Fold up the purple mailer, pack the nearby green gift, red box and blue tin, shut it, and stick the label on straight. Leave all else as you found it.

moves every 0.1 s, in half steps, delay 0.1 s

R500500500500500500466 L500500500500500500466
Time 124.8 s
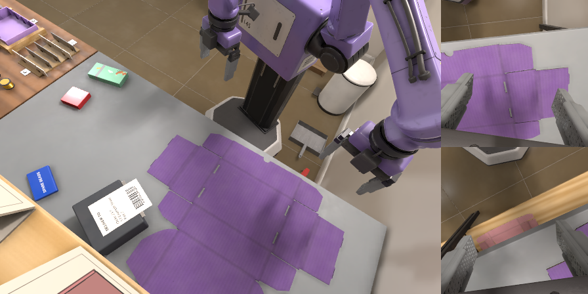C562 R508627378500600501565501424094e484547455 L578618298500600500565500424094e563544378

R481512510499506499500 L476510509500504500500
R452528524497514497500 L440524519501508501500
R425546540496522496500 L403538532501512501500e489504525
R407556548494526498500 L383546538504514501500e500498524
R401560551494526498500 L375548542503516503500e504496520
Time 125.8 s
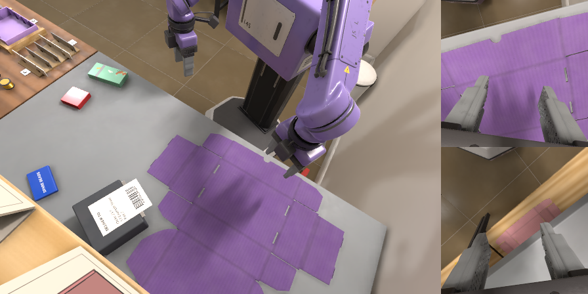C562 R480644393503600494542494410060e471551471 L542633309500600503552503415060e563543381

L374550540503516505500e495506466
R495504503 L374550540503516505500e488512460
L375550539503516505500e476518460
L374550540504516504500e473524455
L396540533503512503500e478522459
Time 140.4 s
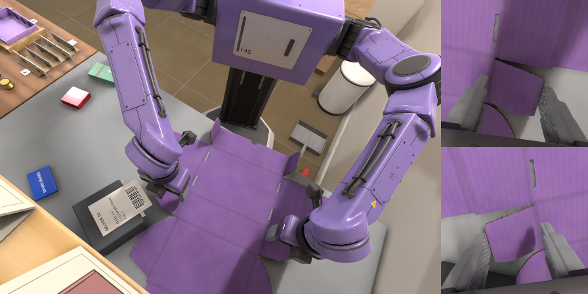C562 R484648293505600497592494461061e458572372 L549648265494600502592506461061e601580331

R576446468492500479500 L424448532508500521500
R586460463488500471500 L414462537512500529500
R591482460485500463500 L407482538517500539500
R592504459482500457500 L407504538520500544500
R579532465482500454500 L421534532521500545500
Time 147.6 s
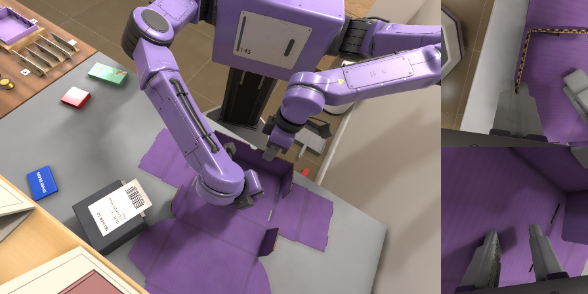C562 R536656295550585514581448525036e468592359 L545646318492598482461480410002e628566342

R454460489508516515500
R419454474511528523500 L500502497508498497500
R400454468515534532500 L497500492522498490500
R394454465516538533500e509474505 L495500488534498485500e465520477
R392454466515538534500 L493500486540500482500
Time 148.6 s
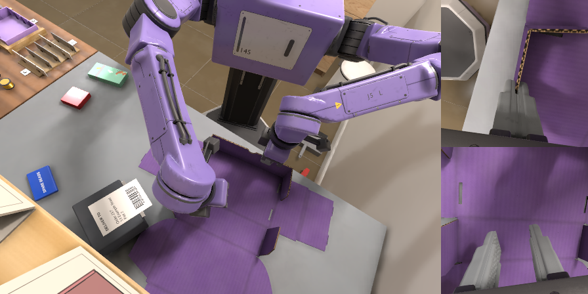C562 R504640286525596514596478483036e473584360 L544645315501600504461504408002e621569337

R388482515516538536500
R405508526513532530500
R439542521508522521500
R476576509
R501598499e490534491
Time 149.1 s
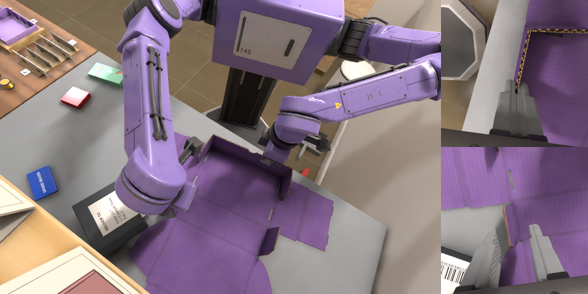C562 R486640288509598519592499461036e471583361 L544645316501600504461504408002e621569337

R507590495e494536489
R507562495
hold
hold
hold
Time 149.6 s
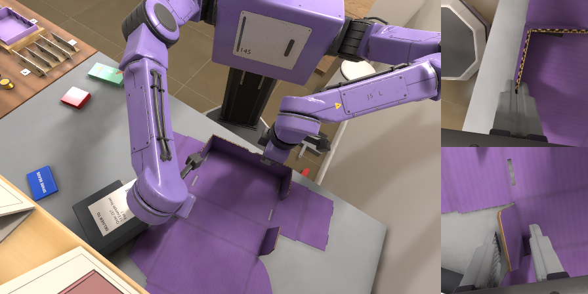C562 R487653287508598519592500460036e470588359 L544645315501600504461504408002e621569337

hold
R503500497500500500464
R507498495497500500500
R511496496488500505500 L506502500
R514490499474500512500 L510502498
R517488502461500517500 L515502495
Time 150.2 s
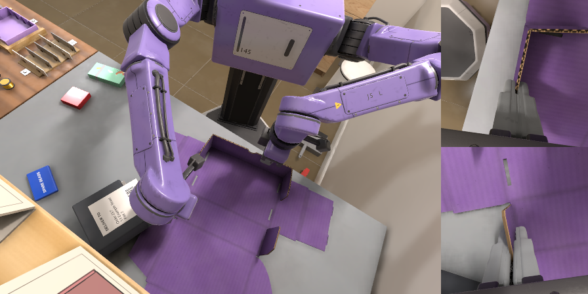C562 R488653287507598517592500461006e470585360 L544645315501600504461504408002e621569337

R520484504455500521500 L518502495
R520484507452500521500e477412557 L517502493
R518484510449500522500 L512502495
R514486515449500522500
R510486516449498522500
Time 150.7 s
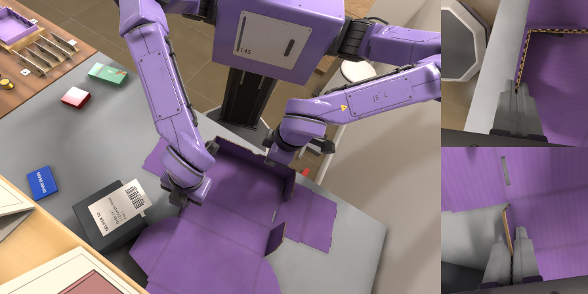C562 R492650288494599487592500460006e466568371 L547645314501600504460504408002e624570338

R510488519449498522500
R510490519449498522500e550426552
R510492519449500522500
R510494522450500520500
R510500528457500518500 L499502501
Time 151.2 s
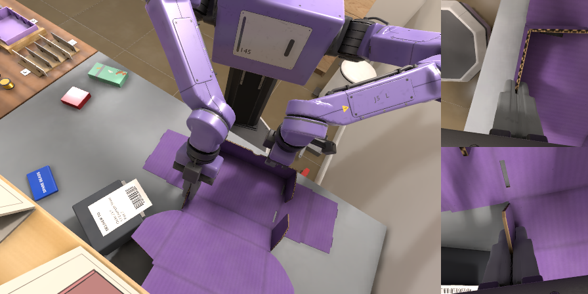C562 R494648292479584451592500460006e476553381 L547645314501600504461505408002e624570338

R511506536467500513500 L497502503
R508516545479500508500e591474535 L492502503
R505524552e544486523 L486502504
R503534551e498494509 L480502504
R502540549e480498501 L476502503
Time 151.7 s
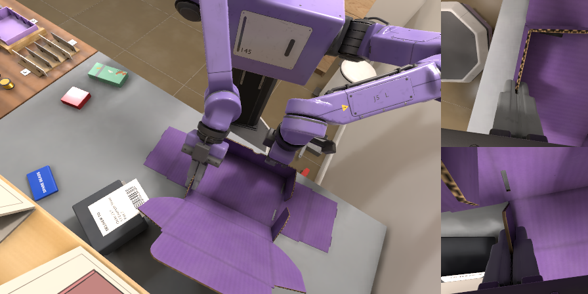C562 R495648298472572436592500460007e494547388 L547645316502600505459505409002e623570338

R500542540 L475502502
R496542531 L479502500
R499542523 L483502498
R498540517
hold
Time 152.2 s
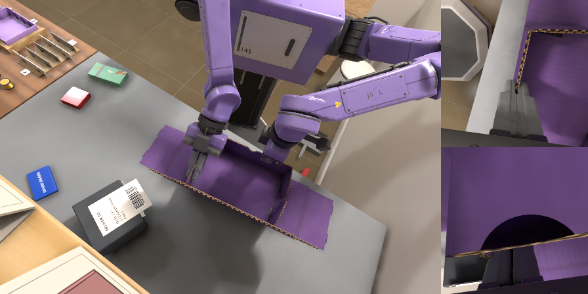C562 R495652305473572436592500461007e493546389 L544645317502600505460505409002e620569337

hold
L491504495
hold
hold
L497502497500500500500
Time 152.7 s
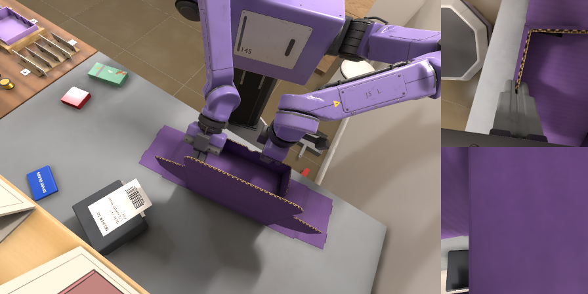C562 R495653306473572436592500461006e493547388 L544645317501600505460505408002e620569337

hold
hold
hold
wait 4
L497502497500500500538
hold
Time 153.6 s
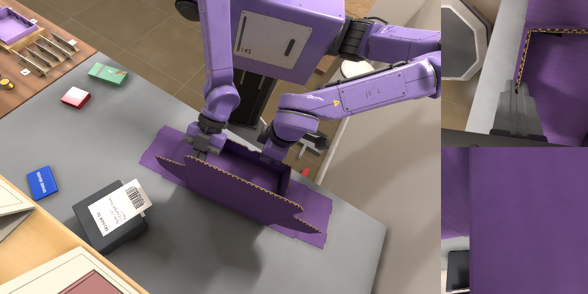C562 R495653306473572436592500461006e493547388 L544645317501600504460504409020e620569338

hold
hold
L500496497500498500500
L502476494496488504500
L507456493489480509500
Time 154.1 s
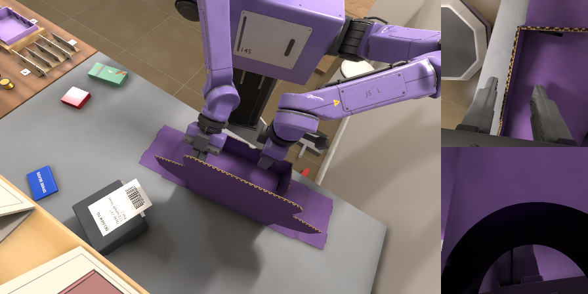C562 R495653306473572436592500461006e493546389 L544645317501600503461504408040e621569338

L508448488487468515500
L508452485488460516500
L507458483493454517500
L507464480494450516500e534484525
L510476474495450517500
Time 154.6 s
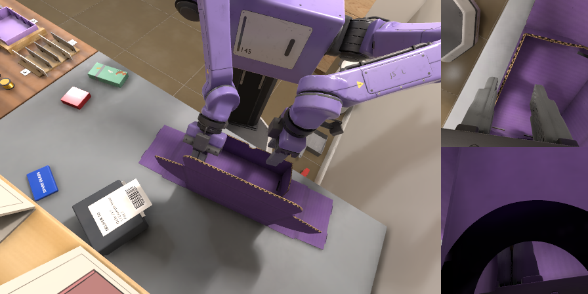C562 R495653306473572436592500461006e493547389 L546635315491599495486493401040e628563344

L514488467494450516500
L517498462494450519500
L520502459493450517500
L520504459493450517500
L520504456494450516500
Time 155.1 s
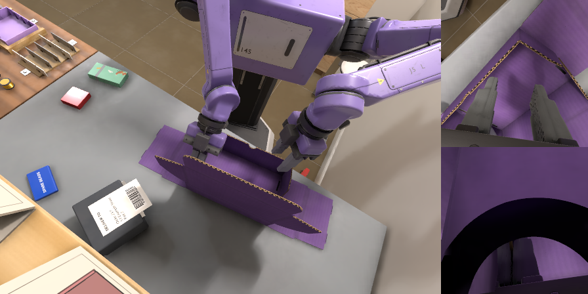C562 R495653306473572436592500461006e493547389 L549634308482597486521489403040e634562348

L519504458494450516500
L521504458494450519500e524498516
L521504458494450519500e522498514
L523506459493450517500e519498514
L519510461494450516500
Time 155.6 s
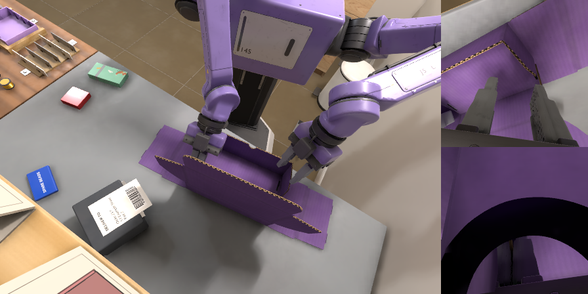C562 R495653306473572436592500461006e493546388 L554634301477594475553490416040e638561351

L513514464494450516500
L505522470494450516500
L500532476493452517500
L494538479493452517500
L492542479493452517500e459476504
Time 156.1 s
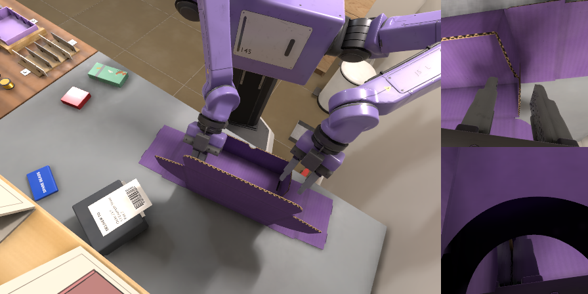C562 R495653306473572436592500461006e493547389 L555638295477590463579494438040e636558353

L490548478494454516500
L485560471495460514500
L478584459
L471598451498486506500e423524448
L475582459
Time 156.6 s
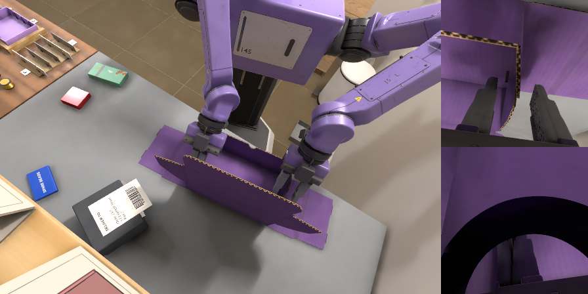C562 R495653306473572436592500461006e493546389 L553651289480587455591500459040e623556349

hold
hold
hold
hold
L496504496501500499460
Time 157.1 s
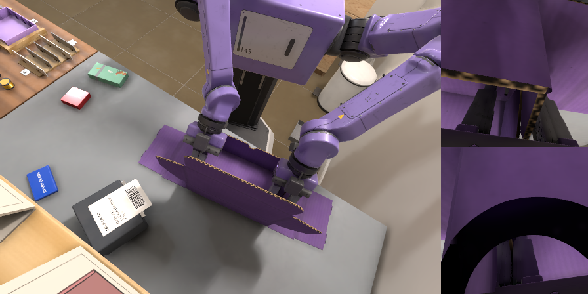C562 R495653306473572437592500461006e493546388 L551657287479586454591500460040e620559346

L494504498
hold
L494504498
hold
hold
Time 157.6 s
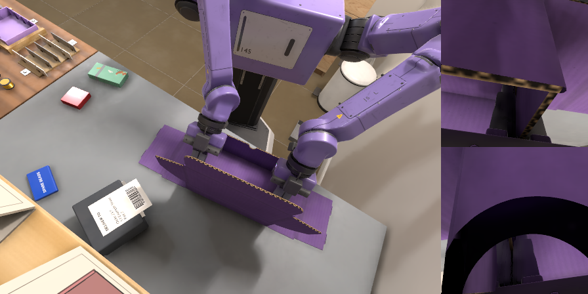C562 R495653306473573437592500461006e493546388 L550657287480587454592500460006e619559345

L498504496500500500500
hold
hold
hold
R498502496500500500500
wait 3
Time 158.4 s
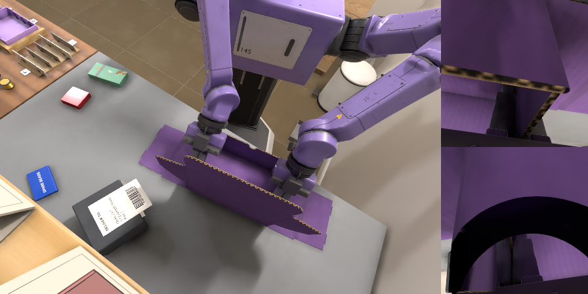C562 R495653306474573437592500462006e493546389 L550657287480587454591500460006e619559346

R500500500500500500500
hold
hold
hold
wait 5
R500500500500500500540
